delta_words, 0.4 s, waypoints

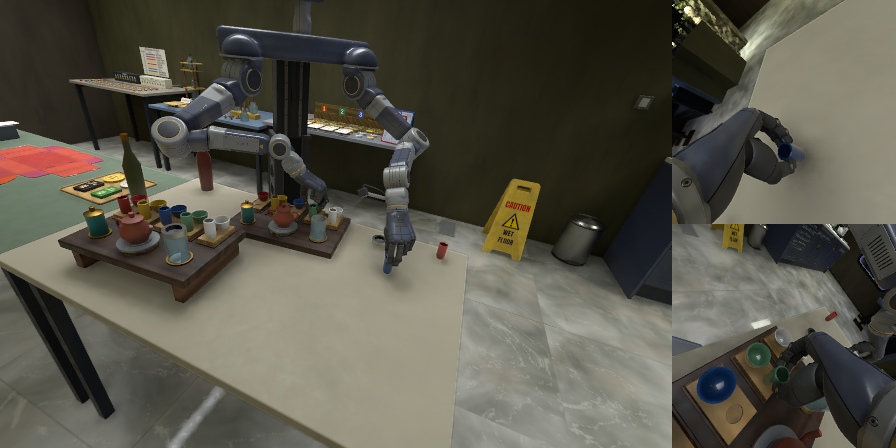R -39 473 951, 0 100 -1, 99 0 10, 21, tips 14 28 124, 23 64 125, 6 64 125, -10 43 56, -22 42 51. L 202 508 720, 0 100 0, -11 0 99, 21, tips 15 -28 124, 24 -63 125, 6 -64 125, -9 -40 61, -21 -40 55. Base. Camera 560, 4 49 87, 100 -9 0

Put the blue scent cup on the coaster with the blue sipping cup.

R right 1 up 5 open 9t500495500i500505500m500505500r500500500l501500500 L right 0 close 15t500491498i499503499m500505498r500499496l500500497 B500500500
